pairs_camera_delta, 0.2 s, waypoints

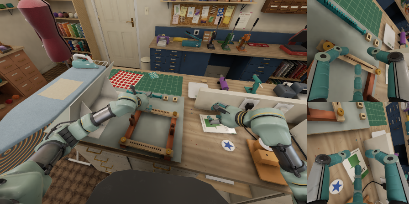R 303 61 596, -19 -1 98, 82 -55 15, 40, tips 0 -28 147, 24 13 147, -24 14 147. L -34 -3 726, 34 -3 94, 50 -84 -21, 49, tips 0 32 146, 28 -16 147, -28 -16 146. Base. Head 7 44. Camera 1542, 0 -71 -70

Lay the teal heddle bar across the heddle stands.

R: position x=+41 y=-20 z=-4 rotation rx=-0.6 ry=-5.7 rz=+2.2 grip=+1 thumb thumb_x=+0 thumb_y=+0 thumb_z=+0 index index_x=+0 index_y=+0 index_z=+0 middle middle_x=-1 middle_y=+1 middle_z=+0 | L: position x=+1 y=+0 z=+3 rotation rx=+0.2 ry=+0.4 rz=-0.3 thumb thumb_x=+0 thumb_y=-1 thumb_z=+0 index index_x=+0 index_y=+0 index_z=+0 middle middle_x=+0 middle_y=+0 middle_z=+0 | base forward=+0 left=+0 turn_left=+0.0
